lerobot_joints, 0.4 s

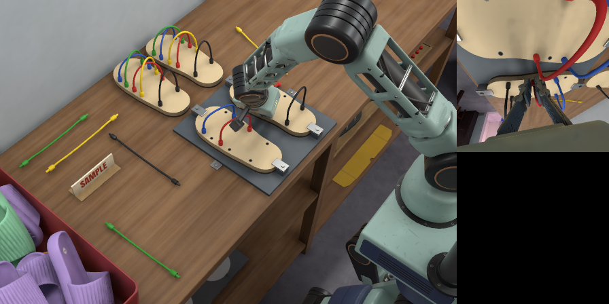R joints -28 39 -22 116 -34 29 114, 494 -56 53, 14 -47 -87, 96 30 -1, 10. Torso joints 352. Base. Camera -46 761 1191, 38 -46 -80, -77 -63 0
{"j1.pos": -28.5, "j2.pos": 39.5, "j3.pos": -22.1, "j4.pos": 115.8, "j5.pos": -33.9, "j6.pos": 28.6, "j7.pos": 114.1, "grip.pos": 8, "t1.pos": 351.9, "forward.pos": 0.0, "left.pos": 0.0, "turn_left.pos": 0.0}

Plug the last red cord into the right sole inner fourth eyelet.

{"j1.pos": -28.3, "j2.pos": 39.8, "j3.pos": -22.0, "j4.pos": 115.6, "j5.pos": -33.5, "j6.pos": 28.4, "j7.pos": 113.7, "grip.pos": 0, "t1.pos": 351.1, "forward.pos": -0.1, "left.pos": 0.0, "turn_left.pos": 0.0}
